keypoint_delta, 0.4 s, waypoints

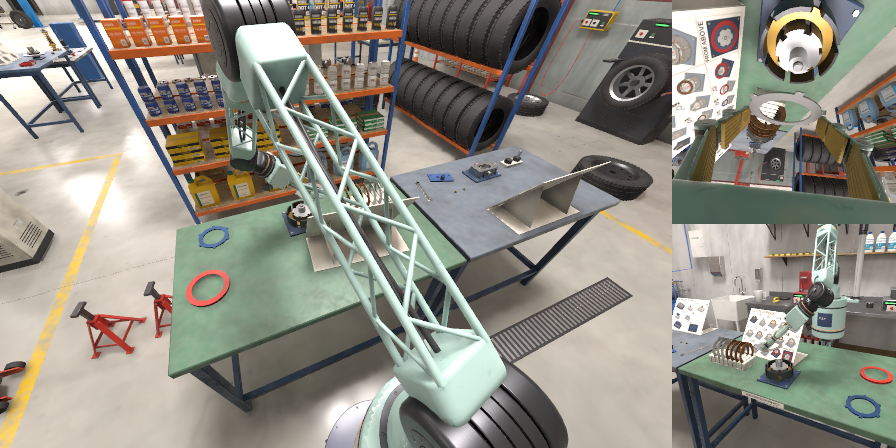R -110 670 897, 59 70 40, -55 -1 84, 127. Base. Camera 1712, 0 71 71, 100 0 0

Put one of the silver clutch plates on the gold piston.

R447566480509483512515487500 B500500500
